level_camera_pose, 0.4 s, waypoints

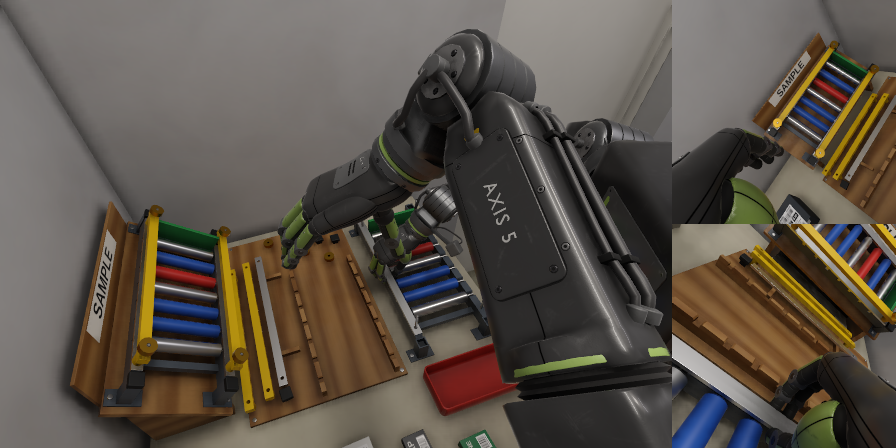R 81 729 564, -8 100 3, -95 -7 -29, 13, tips 15 33 124, 24 60 125, 6 60 125, -11 43 56, -22 41 51. L -9 322 293, 0 100 0, 99 0 -13, 96, tips 15 12 123, 21 -106 124, 4 -106 125, -13 -107 122, -28 -104 102. Base. Camera 782, -5 70 72, 100 6 0
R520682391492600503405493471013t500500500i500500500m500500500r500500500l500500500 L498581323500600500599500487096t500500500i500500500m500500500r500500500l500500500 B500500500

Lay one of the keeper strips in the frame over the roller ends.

R520682391492600503405493471025t500492500i500508500m500508500r500499501l500500502
